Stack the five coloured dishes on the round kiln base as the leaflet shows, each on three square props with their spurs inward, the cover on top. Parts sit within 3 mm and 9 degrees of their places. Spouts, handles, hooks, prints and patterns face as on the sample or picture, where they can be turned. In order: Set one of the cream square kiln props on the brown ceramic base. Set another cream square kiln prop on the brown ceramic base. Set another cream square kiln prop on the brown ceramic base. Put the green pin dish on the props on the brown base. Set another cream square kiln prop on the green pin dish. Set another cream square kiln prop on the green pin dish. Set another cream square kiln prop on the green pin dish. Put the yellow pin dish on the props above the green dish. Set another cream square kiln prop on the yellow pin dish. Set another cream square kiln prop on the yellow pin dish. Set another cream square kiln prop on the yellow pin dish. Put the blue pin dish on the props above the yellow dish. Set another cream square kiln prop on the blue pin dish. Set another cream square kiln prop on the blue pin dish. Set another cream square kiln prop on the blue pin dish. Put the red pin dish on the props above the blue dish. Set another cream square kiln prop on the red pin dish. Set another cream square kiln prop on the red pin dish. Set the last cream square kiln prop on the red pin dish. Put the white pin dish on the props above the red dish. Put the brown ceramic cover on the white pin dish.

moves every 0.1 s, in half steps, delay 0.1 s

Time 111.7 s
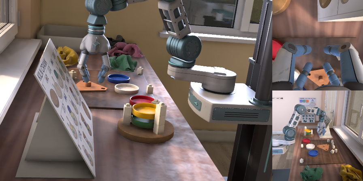C518 R467599588501600500421501562052t500465657i535500657m500535657r465500657e528516625

R397518540500488502500
R399518538500488502500
R401520534500490502500
R415522531500494502500
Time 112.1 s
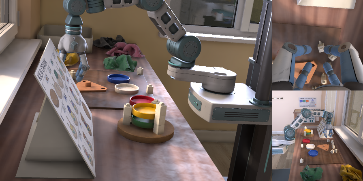C518 R446602597501600500417501555052t500465657i535500657m500535657r465500657e514526624

R432524523
R457522514500498502500
R477520506
hold
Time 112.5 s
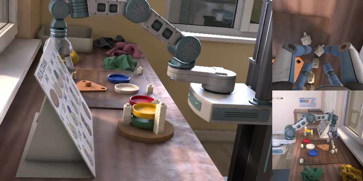C518 R433607601501600500415501553052t500465657i535500657m500535657r465500657e502538623

hold
R500500498
hold
hold
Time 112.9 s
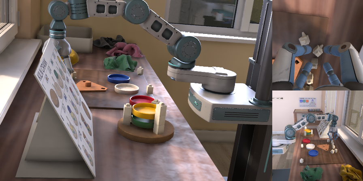C518 R433608601500600500415500553052t500465657i535500657m500535657r465500657e502539622

hold
R500510500500486500500t500505500i496500500m500496500r505500500
R500522500500472500500
R500532500500470500500t500505500i496500500m500496500r505500500
R500536498500474500500t500505500i496500500m500496500r505500500
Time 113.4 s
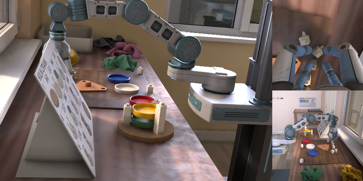C518 R433610601500600500412500547048t500467657i534500657m500534657r467500657e501540622

R500534500500484500500t500505500i496500500m500496500r505500500e494514505
R500526500500492500500t500505500i496500500m500496500r505500500e496512504
Rt500505500i496500500m500496500r505500500e498506504
Rt500505500i496500500m500496500r505500500
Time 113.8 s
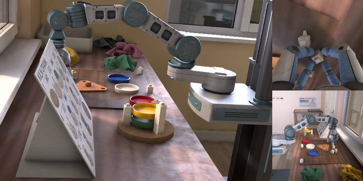C518 R432617601500600500405500532036t500474657i528500657m500529657r474500657e501542623

Rt500505500i496500500m500496500r505500500
Rt500505500i496500500m500496500r505500500
Rt500505500i496500500m500496500r505500500
R500500500t500505500i496500500m500496500r505500500
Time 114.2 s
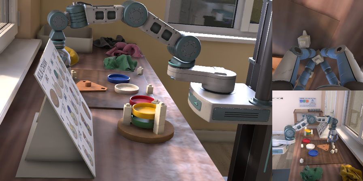C518 R432617601500600500405500532026t500479657i524500657m500525657r478500658e500542623

Rt500499500i496500501m500496501r501500500
R500500500t500502499i498500499m500498499r503500498
R500494500t500506497i493500496m500492496r509500495
R500482500t500511495i488500493m500487493r515500492
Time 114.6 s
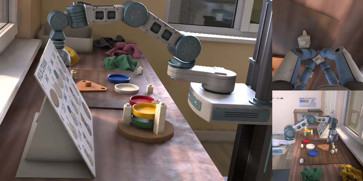C518 R432617601500600500405500532022t500481658i521500658m500522658r480500658e500542623

R502462500t500511495i486500493m500485493r516500492
R506444497m500486493
R527434487
R552434473
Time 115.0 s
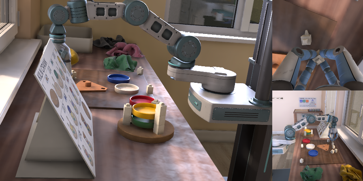C518 R433610601500600500405500532019t500483657i520500657m500521657r482500657e502540623

R575444462
R586460455
R594474453
R596480450
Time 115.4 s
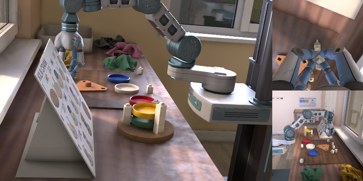C518 R444600595499600500405500532019t500483657i520500657m500521657r482500657e513527623

R598482450
R598482450500502498500
R596482450
R596482450e551478503
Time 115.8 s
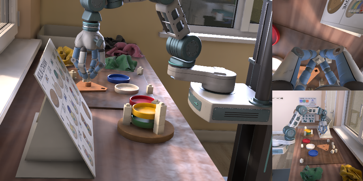C518 R467595583499600500406499533019t500483657i520500657m500521657r482500657e527517623

R596482450
R596482452
R596482450
R597482448
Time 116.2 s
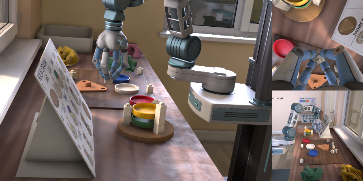C518 R487591573499600500406499533019t500483657i520500657m500521657r482500657e538513623

R596482450
R596482450
R594484453
R588488455
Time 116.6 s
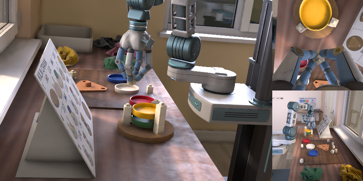C518 R505588564500600500406500533019t500483657i520500657m500521657r482500657e546510623

R575494463
R559500470
R538508480
R519512490
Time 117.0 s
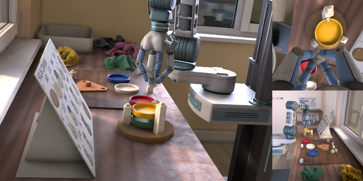C518 R522586555500600500406500533019t500483657i520500657m500521657r482500657e550509620

R506508495
hold
R500500500
hold
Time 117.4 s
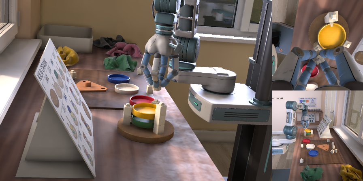C518 R526588553500600500406500533019t500483657i520500657m500521657r482500657e551509619

hold
R500506500
R500512500i487499494r514499493
R502522502
R504530502500498500500
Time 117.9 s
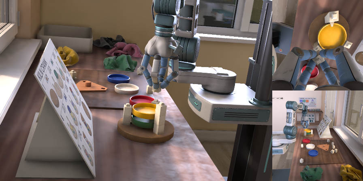C518 R526590553500600500406500533019t500483657i520500657m500521657r482500657e551509619

R504532502
R502528500500498500500
R500520500
R500516502
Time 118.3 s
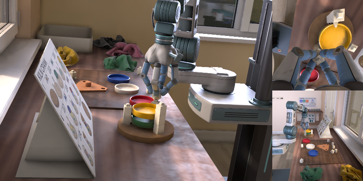C518 R527595553500600500405500532019t500483657i520500657m500521657r482500657e550509618

R500512500
R500510500
R500506500
hold
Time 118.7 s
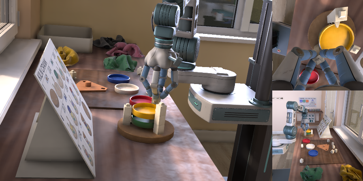C518 R527598553500600500405500532019t500483657i520500657m500521657r482500657e550510617

hold
Rt500507496i490499495m499489494r511499495
R500496500t500503499i497500499m500496499r504500499
R500488500t500499500i501500500m500501500r499500500
R498476502t500497500i503500500m500503500r497500500
R493458507t500495500i505500500m500505500r495500500
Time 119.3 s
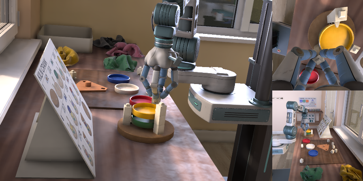C518 R527598553500600500405500532020t500483657i521500657m500522657r481500658e550509618

R481446514t500482500i517500500m500516500r483500500
R455460537500506500500t500484500i513500500m500512500r486500500
R429482557500514500500t500490500i508500500m500507500
R414504569500522500500
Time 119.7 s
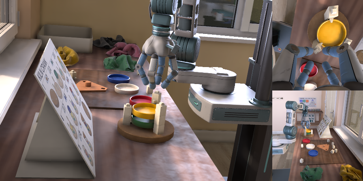C518 R523589557500600500406500533047t500467658i533500657m500534657r469500658e550509622

R410516569500528500500
R408524565500530500500e470508519
R406524562500530502500e465512513
R405524558502530502500
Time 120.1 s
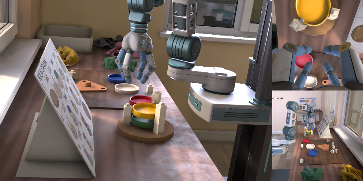C518 R504591571501600500413501550051t500465658i535500657m500535657r465500658e546509627

R403522552500530502500
R398524548500530500500
R398524546500530500500
R397524540500530502500
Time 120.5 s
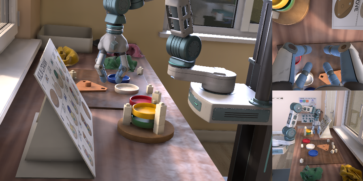C518 R483596582501600500426501568051t500465658i535500657m500535657r465500658e536513627

R395522534500530502500
R392524531500530502500
R396526526500526502500
R412526523500518502500
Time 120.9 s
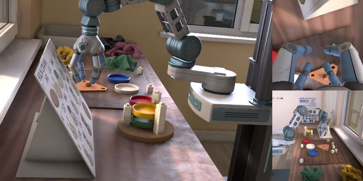C518 R461601590501600500443501582051t500465658i535500657m500535657r465500658e522520624

R429528517500512502500
R455526508
R478520502
R492510501
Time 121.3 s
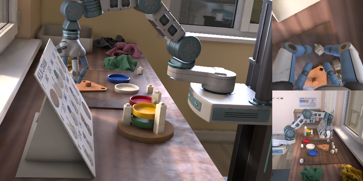C518 R446607594501600500452501588051t500465658i535500657m500535657r465500658e511529622

hold
R500500498
hold
hold
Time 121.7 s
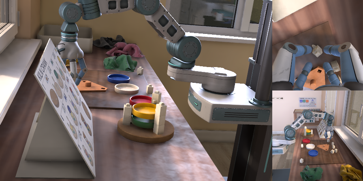C518 R445608594500600500451500587051t500465658i535500657m500535657r465500658e510530622

R500510500t500505500i496500500m500496500r505500500
R500520500
R500532500t500505500m500496500r505500500
R500538500t500505500i496500500m500496500r505500500
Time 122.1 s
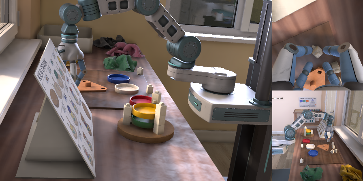C518 R445610594500600500451500587045t500469658i533500657m500532657r468500658e510530621

R500534500t500505500m500496500r505500500
R500524500t500505500i496500500m500496500r505500500
R500512500t500505500i496500500m500496500r505500500
Rt500505500m500496500r505500500
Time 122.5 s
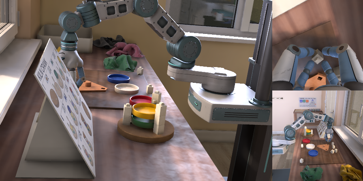C518 R445617594500600500451500587035t500475658i529500657m500528657r474500658e509532621

Rt500505500i496500500m500496500r505500500
Rt500505500i496500500m500496500r505500500
Rt500505500m500496500r505500500
Rt500501500i496500501m500496501r501500500
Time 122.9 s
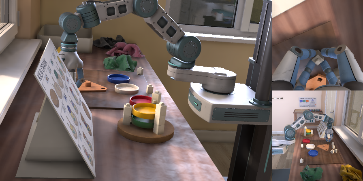C518 R445618594500600500451500587024t500480658i524500657m500523657r479500658e509532621

Ri496500500m500495500
R500498500i496500500m500500499
R500490500i495500500m500501499
R502478500t500502499i499500500m500497499r503500499
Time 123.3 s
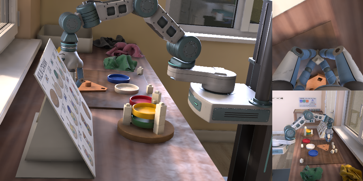C518 R445617594500600500451500587022t500480658i521500657m500521658r479500658e509532621

R502458500t500506497i494500497m500491497r509500496
R508438497500498500500t500509496i489500494m500486495r514500494e515484509
R533430489500490500500t500510495i487500493m500485493r515500493
R560432480500480500500
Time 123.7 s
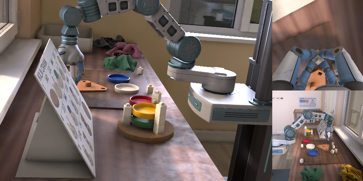C518 R445609594500600500451500587019t500482657i519500657m500520657r481500658e511529622

R580448472500470500500m500485493r515500493
R585466469500464500500t500510495i486500493m500484492r516500492
R587478467500462498500
R587480463502460498500
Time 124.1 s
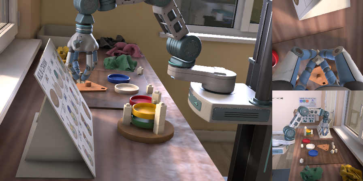C518 R460598589499600500435500576018t500482657i519500657m500520657r481500658e523520624

R582480456502460498500
R579480448500460498500
R573482441500460498500
R568482437500460498500
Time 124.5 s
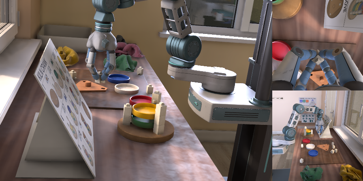C518 R478594580499600500416499554018t500482657i519500657m500520657r481500658e533514624

R561482430500460498500
R555480426500460500500
R548480421500460500500
R544482417500462500500
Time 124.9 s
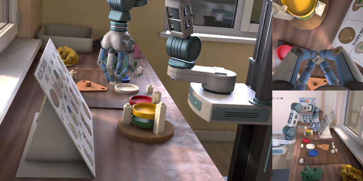C518 R491590566500600500404500527018t500482657i519500657m500520657r481500658e538513619

R538482414500462498500
R534484412500464498500
R528492421500474500500e497520444
R524500433500484500500
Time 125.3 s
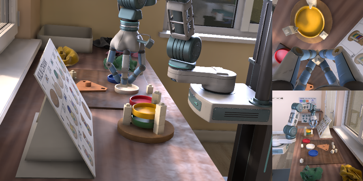C518 R498587550500600500400500503018t500482657i519500657m500520657r481500658e539515608

R516506456
R508512475
hold
hold
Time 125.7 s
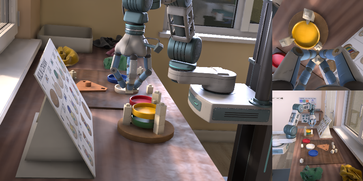C518 R503587537500600501400500493018t500482657i519500657m500520657r481500658e538518600

R500500500t500509496i486499493m500483492r515499492
hold
hold
R500504500
R498512500
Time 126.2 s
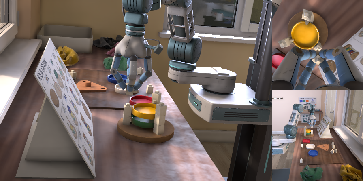C518 R503588537500600500400500493018t500482657i519500657m500519657r481500657e538518600

R500524500
R500532500
R500532500
R500526500
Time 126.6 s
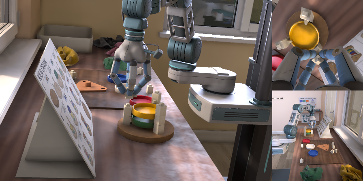C518 R503592537500600500400500493018t500482657i519500657m500519657r481500657e538519599

R500520500
R500516500i486499492m500483491r515499492
R500514500i486499492r515499492
R500510500i486499492r515499492
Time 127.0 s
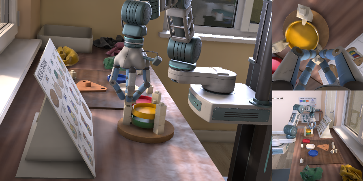C518 R503597537500600500400500493018t500482657i519500657m500519657r481500657e537519599

R500506500i486499493r515499492
Ri486499493r515499492
Ri486498493r515498492
Ri486498493r515498492
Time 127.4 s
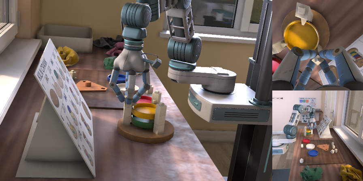C518 R503599537500600500400500493018t500482657i519500657m500519657r481500657e537519599

Ri486498493r515498492
Rt500504498i493499497m500491496r508499497
R500498500t500499500i499500500m500499500r500500501
R500492500t500498500i502500500m500502500r498500500
R500482500t500496500i504500500m500504500r496500500
R501468506t500489500i511500500m500510500r490500499
R500450516t500485500i515500500m500515499r485500499
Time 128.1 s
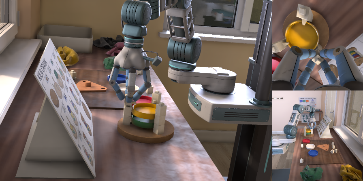C518 R503596537500600500400500493025t500478657i522500657m500523658r478500658e537519599

R496450543i511500500m500511500r488500500
R494466577500504500500t500494500r493500500
R490488605500508500500r498500500
R489504616500512500500
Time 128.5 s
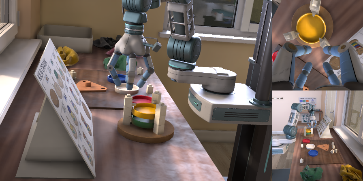C518 R502588548500600500400500495051t500465658i534500657m500535657r465500658e539515607

R489512614500514500500
R489516614500514500500
R489516614502514500500
R489516614502516498500
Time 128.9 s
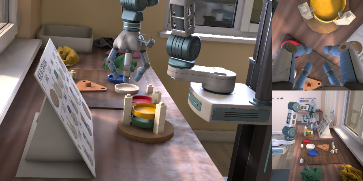C518 R500590573499600499400499504051t500465658i534500657m500535658r465500657e544510626

R491516613502516498500
R489516614500516500500
R491516613500514500500e523496568
R491516613502514500500
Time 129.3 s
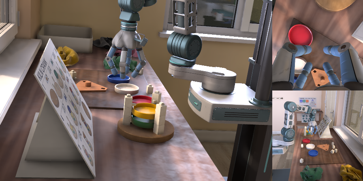C518 R498594594500600500401500514051t500465658i534500657m500535658r465500657e549508641

R489516616502516500500
R489516614500516500500
R489516614500516500500
R489516614500514500500
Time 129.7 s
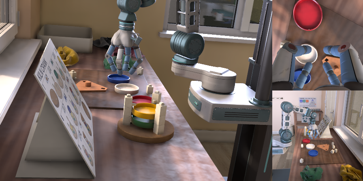C518 R495597621500600499404500526051t500465658i534500657m500535658r465500657e554508653

R489516614502514500500
R489516614502516500500
R491518613502516500500
R491518611500514500500
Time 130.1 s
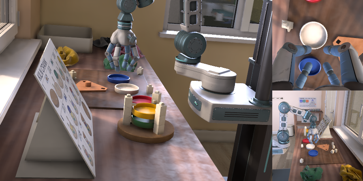C518 R493600642500600500406500535051t500465658i534500657m500535658r465500657e557507661

R492520601500510500500
R492522587502506500500
R494524563502504502500
R496522537
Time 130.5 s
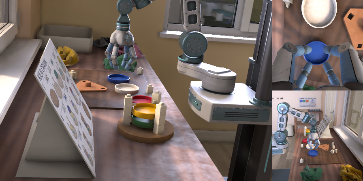C518 R491605665500600500410501543051t500465658i534500657m500535658r465500657e556508666

R497514514
R500506504
hold
R500500500
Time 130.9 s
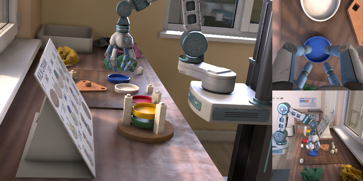C518 R491608668500600500410500543051t500465658i534500657m500535658r465500657e555509668

hold
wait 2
Rt500497501i505500502m500503501r495500502
Rt500483504i522500505m500517504r479500504
Rt500463505i559500499m500537505r441500499
